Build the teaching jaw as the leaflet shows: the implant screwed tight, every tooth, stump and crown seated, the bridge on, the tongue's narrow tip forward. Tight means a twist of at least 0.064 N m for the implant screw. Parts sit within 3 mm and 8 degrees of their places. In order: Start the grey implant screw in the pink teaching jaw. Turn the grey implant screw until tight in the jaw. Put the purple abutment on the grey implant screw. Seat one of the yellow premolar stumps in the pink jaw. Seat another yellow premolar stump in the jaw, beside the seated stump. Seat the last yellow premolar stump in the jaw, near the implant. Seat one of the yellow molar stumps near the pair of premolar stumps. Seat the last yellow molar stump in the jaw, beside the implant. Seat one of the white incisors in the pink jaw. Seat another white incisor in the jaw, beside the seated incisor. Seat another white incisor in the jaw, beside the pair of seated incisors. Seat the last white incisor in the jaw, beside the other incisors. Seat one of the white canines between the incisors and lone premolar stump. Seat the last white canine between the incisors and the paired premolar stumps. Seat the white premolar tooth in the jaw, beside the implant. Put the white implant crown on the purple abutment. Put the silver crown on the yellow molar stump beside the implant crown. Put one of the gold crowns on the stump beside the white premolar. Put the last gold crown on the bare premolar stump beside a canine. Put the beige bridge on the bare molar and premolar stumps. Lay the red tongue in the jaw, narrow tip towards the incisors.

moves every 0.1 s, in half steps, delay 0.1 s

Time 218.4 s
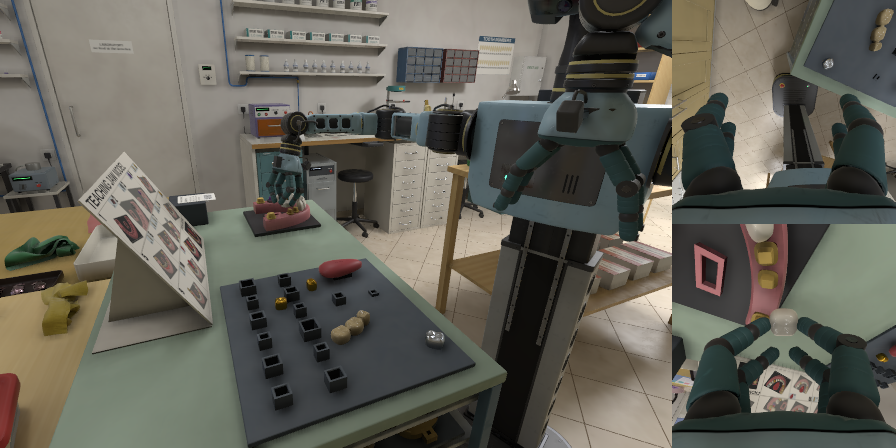C521 R461572496481596478573499432025t519480631i519521631m481513629r481487629e544522531 L570528349500600500431500572112t519566631i519434631m481434631r481566631e631507318

R433498632503596502500e474494490
R438500624503574502500e465498485
R445502611503552502500
R453504593503530502500
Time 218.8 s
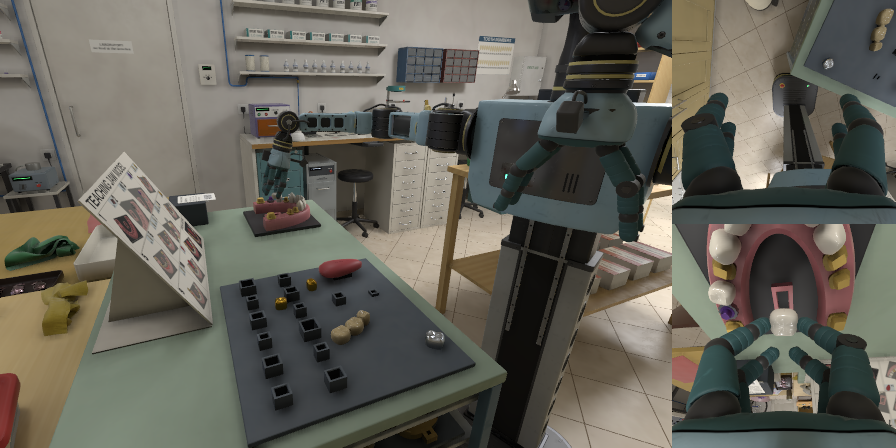C521 R448572520473596491526499403025t519480631i519521631m481513629r481487629e540521529 L570529349500600500431500572112t519566631i519434631m481434631r481566631e632507318

R463504575503516502500
R473506553
R482508536
R489506519
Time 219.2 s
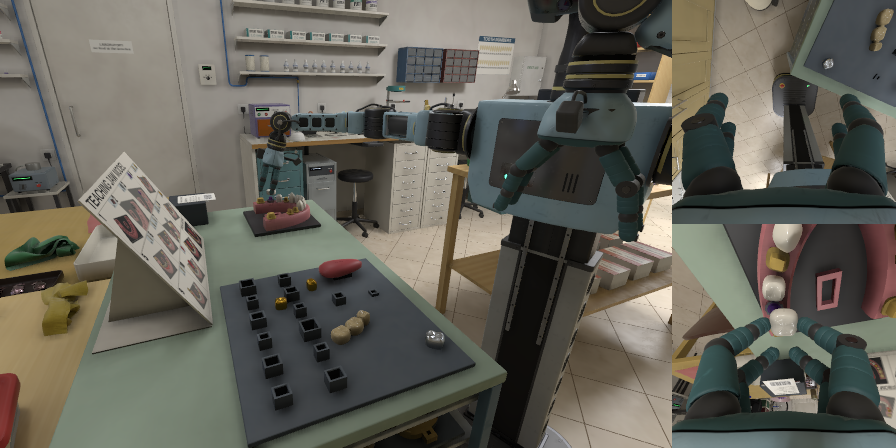C521 R443574532472596494519499402025t519480631i519521631m481513629r481487629e535520526 L570529349500600500431500572112t519566631i519434631m481434631r481566631e632507318

hold
hold
hold
hold
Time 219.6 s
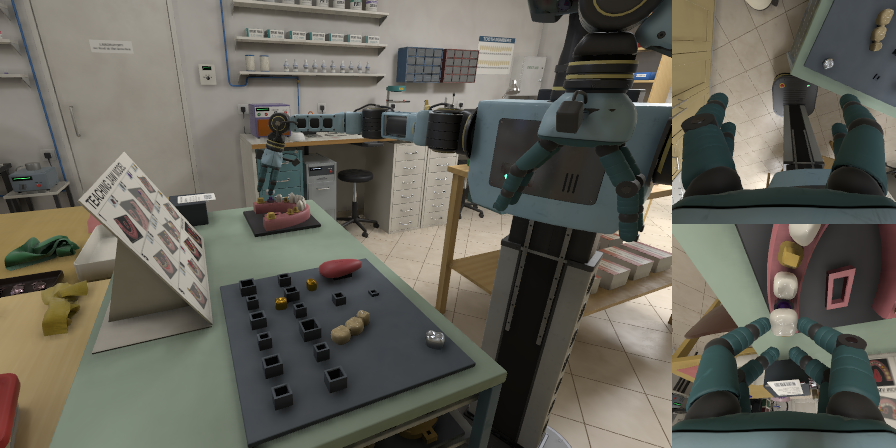C521 R442574533472596495519500402025t519480631i519521631m481513629r481487629e534520526 L570529349500600500431500572112t519566631i519434631m481434631r481566631e632507318

hold
R503504499
R503510499
R503518499
R503520499
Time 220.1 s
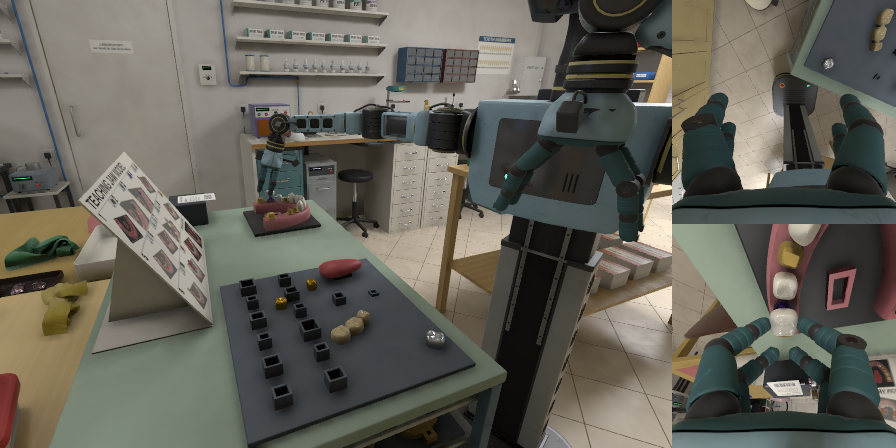C521 R442576533472596495519500402025t519480631i519521631m481513629r481487629e534520526 L570529349500600500431500572112t519566631i519434631m481434631r481566631e632507318

R503518499
R504514500
R504508500
hold
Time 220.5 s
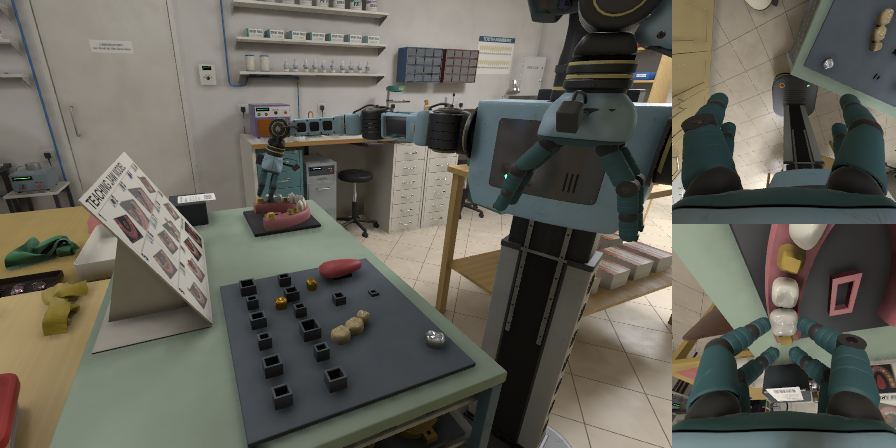C521 R442579533472596495519500402025t519480631i519521631m481513629r481487629e533521526 L570529349500600500431500572112t519566631i519434631m481434631r481566631e632507318

R503500499
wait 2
Rt500502499i500497499
Rt499500500i500501500
R503498499t500498500i500502500m500502500r500498500
Rt500496500i500504500m500505500r500495500
Rt500493500i500506500m500510501r500490501
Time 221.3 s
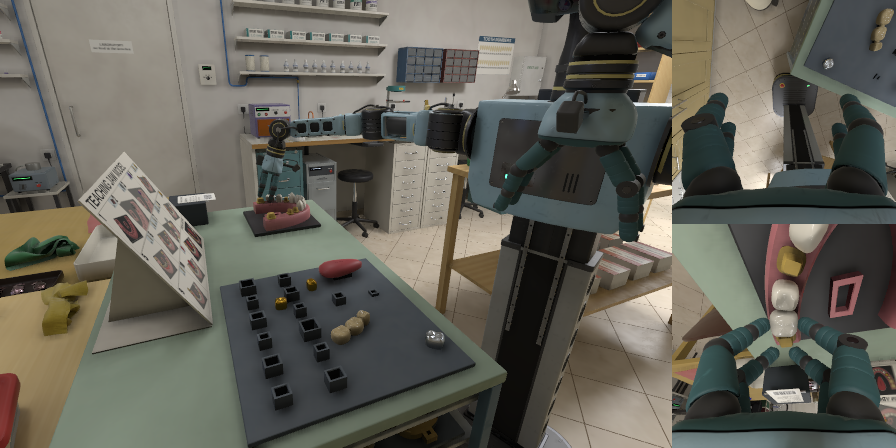C521 R442579533472596495519500402028t518478631i519522631m481514629r481486629e533521526 L570529349500600500431500572112t519566631i519434631m481434631r481566631e632507318

Rt500495500i500504500m500510501r500490501
Rt500498500m500508501r500492501
Rm500505501r500495501
R503490499t500501500
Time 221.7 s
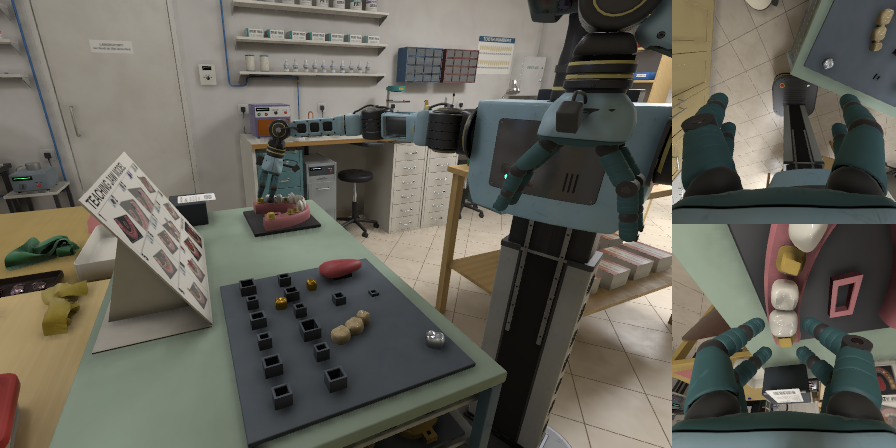C521 R442579533472596495519500402038t518473631i519527631m481524630r481476630e534521526 L570529349500600500431500572112t519566631i519434631m481434631r481566631e632507318

R502476501
R509460489m500501500
R522452469r500499500
R539454437500498500500e537500520
